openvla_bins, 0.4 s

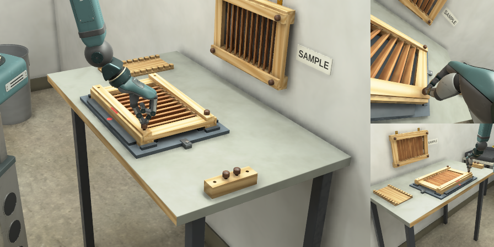R -118 -11 1513, -1 89 46, 100 0 2, 0, tips 14 42 123, 17 53 125, 6 44 67. Base. Camera 763, 1 -89 -46

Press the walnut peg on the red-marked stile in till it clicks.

128 137 133 128 128 128 1 128 125 129 127 130 129 129 128 129 128 128 128
